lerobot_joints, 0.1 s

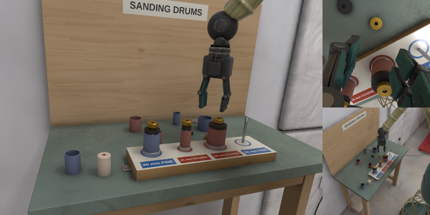R joints 152 30 0 121 -46 -37 95, 605 -376 1001, 0 1 -100, -94 -34 0, 54. Torso joints 672. Camera 198 245 1180, 69 -67 -27, -68 -73 5
{"j1.pos": 152.1, "j2.pos": 30.2, "j3.pos": -0.2, "j4.pos": 120.9, "j5.pos": -46.0, "j6.pos": -37.4, "j7.pos": 94.5, "grip.pos": 48, "t1.pos": 671.8}

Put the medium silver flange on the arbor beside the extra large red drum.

{"j1.pos": 149.5, "j2.pos": 34.1, "j3.pos": 1.8, "j4.pos": 115.3, "j5.pos": -48.8, "j6.pos": -41.6, "j7.pos": 84.6, "grip.pos": 48, "t1.pos": 671.1}
